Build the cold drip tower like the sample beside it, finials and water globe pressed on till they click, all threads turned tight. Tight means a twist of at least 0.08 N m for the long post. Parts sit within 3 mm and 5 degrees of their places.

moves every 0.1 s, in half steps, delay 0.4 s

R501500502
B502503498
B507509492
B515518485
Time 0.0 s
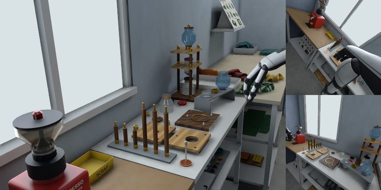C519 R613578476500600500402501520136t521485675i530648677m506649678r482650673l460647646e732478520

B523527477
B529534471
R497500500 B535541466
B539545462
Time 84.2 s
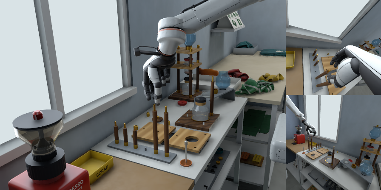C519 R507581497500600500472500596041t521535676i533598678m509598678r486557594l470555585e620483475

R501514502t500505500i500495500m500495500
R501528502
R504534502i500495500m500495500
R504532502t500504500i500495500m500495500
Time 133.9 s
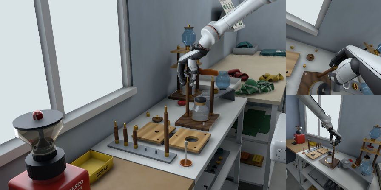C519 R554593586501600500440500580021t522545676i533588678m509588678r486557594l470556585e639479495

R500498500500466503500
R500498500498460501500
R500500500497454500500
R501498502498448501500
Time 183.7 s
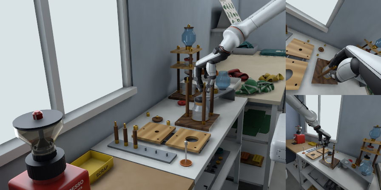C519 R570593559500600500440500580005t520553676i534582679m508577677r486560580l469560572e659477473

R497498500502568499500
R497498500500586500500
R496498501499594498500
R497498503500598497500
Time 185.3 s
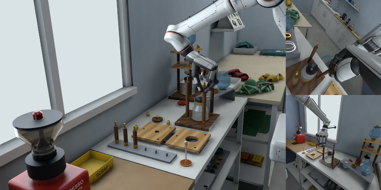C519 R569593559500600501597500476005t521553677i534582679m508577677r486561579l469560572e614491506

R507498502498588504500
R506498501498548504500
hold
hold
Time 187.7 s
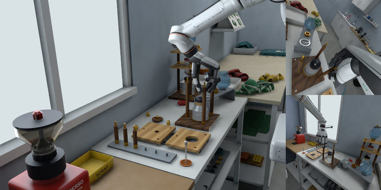C519 R569593559500600499594500533022t521544677i534588679m509588678r486557591l469557583e621485497

R506498498501400502500
R505498496501404502500
R503498497501420502500
R503496500501436504500
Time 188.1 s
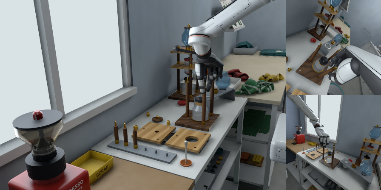C519 R569593559501600499544500590022t521545677i534588679m509588678r486557594l470556584e639478486

R503496500501448504500
R503496500500460503500
R501498502500466503500
R501498502500470503500
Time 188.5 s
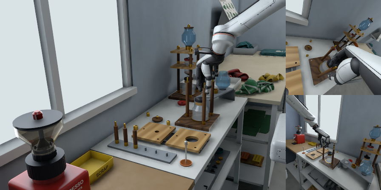C519 R570593558502600499475501597022t521545677i534588679m509588678r486557594l470556584e655476477

R501498502501472502500
R501498502501476502500
R501500502498476501500
R501498502498474501500
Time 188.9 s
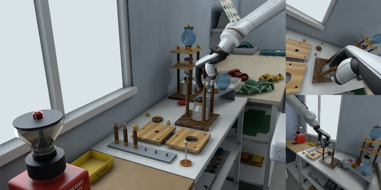C519 R570593558501600500447501585022t521545677i534588679m509588678r486557594l470556584e659477474

R501498502500472500500
R502500499500472500500
R500500500498468501500
R501498502498462501500
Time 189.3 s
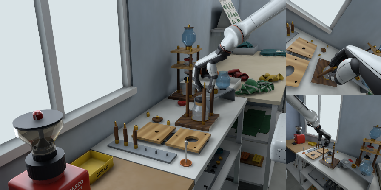C519 R570593558501600500428501570022t521545677i534588679m509588678r486557594l470556584e658477474

R501498502500458500500
R500500500500450500500
R500500503498444501500
R501500502498432501500
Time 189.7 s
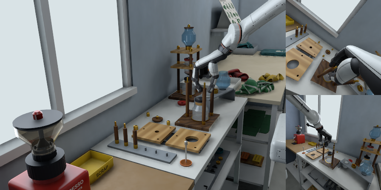C519 R570593558501600500414501551022t521545677i534588679m509588678r486557594l470556584e656476476

R501500502499418498500
R501500502499408498500
R501502502497402500500
R503502503496422498500
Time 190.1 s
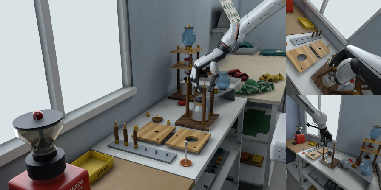C519 R570593559500600501401500517022t521545677i534588679m509588678r486557594l470556584e651477483

R503502503497464497500
R502500499497492497500
R503500497
hold
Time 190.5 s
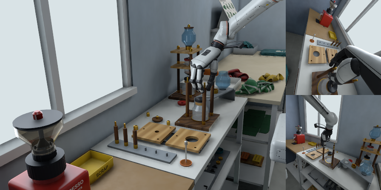C519 R570592559499600502413500450022t521545677i534588679m509588678r486557594l470556584e642480500

hold
R502498499500498500500t501504500i499495500m500496500
Rt501506500i499493500m500494500
Ri500493500m500494500
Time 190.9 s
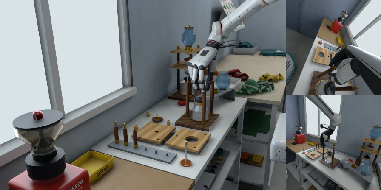C519 R570593560500600500422500437022t521545677i534588679m509588678r486557594l470556584e639482505

R502500499500502500500t500505500i500493500m500494500
Rt500505500i500498499m500494500
R502500499500504500500t500500499m500494500
R502500499500510500500t501510497i498491497m500496497r500500499l500500499
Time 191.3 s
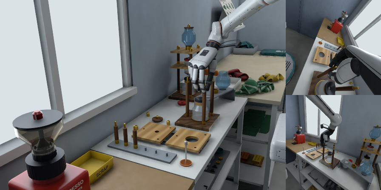C519 R570593560500600500423500437015t521548677i534585679m509585678r486557594l470556584e638482505

R502498499500522500500t502517494i498487496m499493495r500500496l501500496
R503498497500554500500t502523493i498486496m499492495
R503498497501584502500t503524491i497486495m499492496r500500496l501501496
R505498496503590500500t504527490i496485495m500492496r500500496l501501496
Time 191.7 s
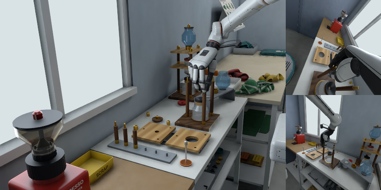C519 R570593559500600500421500438009t521550677i534582679m509579679r486557594l470556584e639482505

R505498496503588500500t505526490r500500496
R502498496504576502500r500501496l500501497
R502498496504564502500i496484494r500501496l500501497
R502498496503554500500
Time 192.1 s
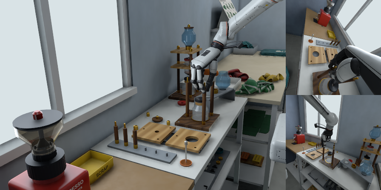C519 R570593559500600499404500472005t520552676i535580679m508577677r486557590l470556580e644479496

R500498497502544499500r499501496l500501497
R500498497502540499500
R500498497503534500500
R500498497503530500500t505525491r500502498l500501499
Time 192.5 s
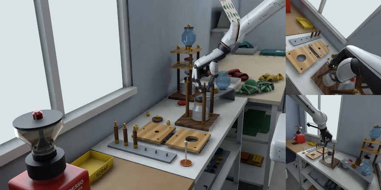C519 R570593559500600499405500530005t520553676i535580679m509577677r486558584l470557576e652476480

R500498497502528499500
R500498497502526499500
R499498498500524500500r499502499
R499498498500526500500
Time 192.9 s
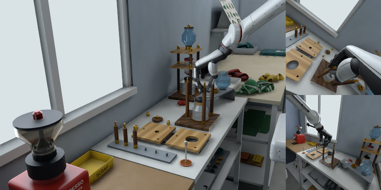C519 R570593559500600499418500558005t520553676i535580679m509577677r486558581l469559573e657476475

R500498497502526499500
R499498498502528499500
R499498498499532498500t506525490i495483493
R499498498499536498500
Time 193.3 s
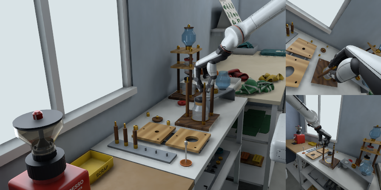C519 R570593559499600500432500573005t520553676i535580679m509577677r486560579l469559572e658477474

R499498498502546499500
R499498498502556499500
R497498500499568498500
R497498500499584498500
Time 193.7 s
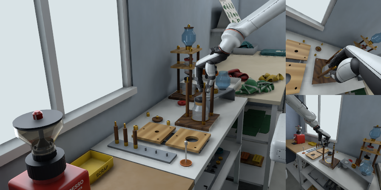C519 R570593559499600499450500586005t520553676i535580679m509577677r485561579l469560572e659477474

R496496501500596497500
R496496501500598497500
R496496501499600498500t506526490m499493497
R497496503499602498500
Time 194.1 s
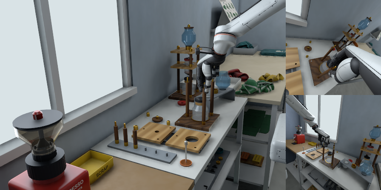C519 R570593558499600500483500598005t521553676i534581679m509577677r485561579l469560572e654476478

R497496503497604500500
R498496504497602500500
R500496503497602500500
R500496503497602500500
